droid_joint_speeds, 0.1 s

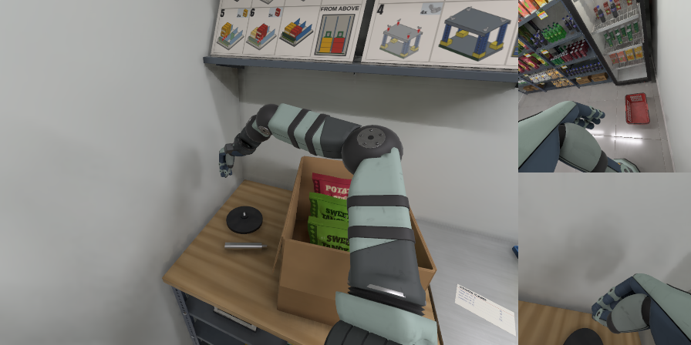R joints 146 51 27 76 40 -28 -45, 587 -417 1194, 4 26 -96, 99 -14 0, 0, tips 12 38 103, 17 44 106, 3 43 105, -10 42 102. L joints 160 -12 -77 80 64 -95 20, 202 474 1459, 36 5 -93, 83 -47 30, 81, tips 13 10 103, 18 -89 104, 3 -89 105, -11 -90 102. Torso joints 822. Base. Head -47 33. Camera 115 -67 1575, 57 -61 -54, -73 -68 0

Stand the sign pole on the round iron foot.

[0.07, -0.42, -0.56, 0.32, -0.44, 0.16, 0.70, 1.00, 0.000, 0.000, 0.000, 0.000, 0.000, 0.000, 0.000, 0.000, 0.000, 0.000, 0.000, 0.000, 0.00, 0.01, 0.01, 0.00, 0.00, 0.00, 0.00, 0.00, 0.000, 0.000, 0.000, 0.000, 0.000, 0.000, 0.000, 0.000, 0.000, 0.000, 0.000, 0.000, 0.001, 0.000, 0.000, 0.00, 0.00, 0.00]
